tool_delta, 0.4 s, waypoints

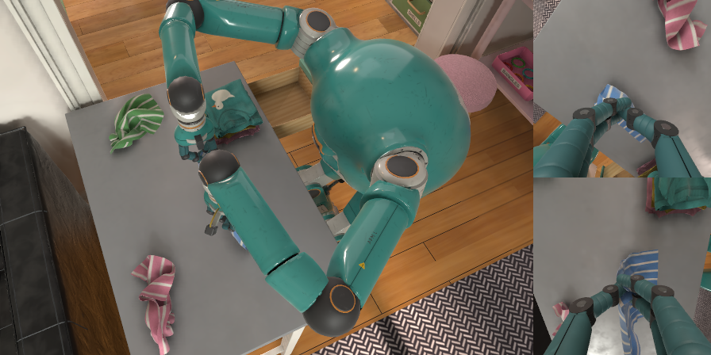R -149 877 555, 0 100 0, 92 0 40, 0, tips 0 -2 145, 12 1 145, -12 4 148. L -71 878 384, 1 100 1, -93 1 38, 0, tips 0 3 143, 12 4 143, -12 -5 148. Base. Camera 1740, 2 87 50, 100 -2 0

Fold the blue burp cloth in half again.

R500457524500500500500t500524484i500484491m500478488 L531531524500500500500t500479487i500510494m500522488
